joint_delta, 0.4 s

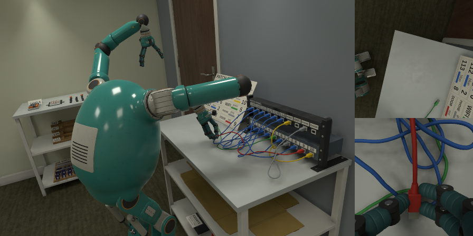R joints 100 69 -88 135 73 -101 -94, 379 -268 851, 13 -45 -88, -99 -9 -10, 7, tips 0 -12 145, 12 13 147, -12 12 147. L joints 147 71 -80 91 -64 111 40, 457 206 1234, 17 5 -98, 95 -27 15, 126, tips 0 75 145, 12 -74 147, -12 -74 147. Torso joints 423. Base. Camera -629 -912 1413, 70 62 -35, 63 -77 -11

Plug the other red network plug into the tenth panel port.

R546635589428718560536493t500523488i500481491m500481492 L499500500501500499500500 B500500500
